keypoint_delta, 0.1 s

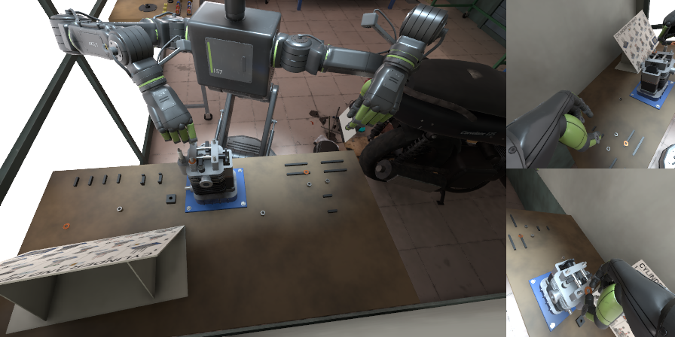R -151 457 393, 5 100 2, 59 -2 -80, 5, tips 17 31 106, 18 59 108, 7 44 67, -10 42 60, -22 40 54. L 255 407 421, -24 97 7, 32 2 95, 17, tips 15 -24 125, 15 -69 125, 6 -43 75, -10 -40 66, -21 -39 60. Base. Camera 1498, 3 83 55, 100 -3 0

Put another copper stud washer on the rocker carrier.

R499507500504500495499500502t500501499i500498499m500500500r500500499l500500500 L500500500501500504498500496t500499499i500500500m500500500r500500500l500500500 B500500500
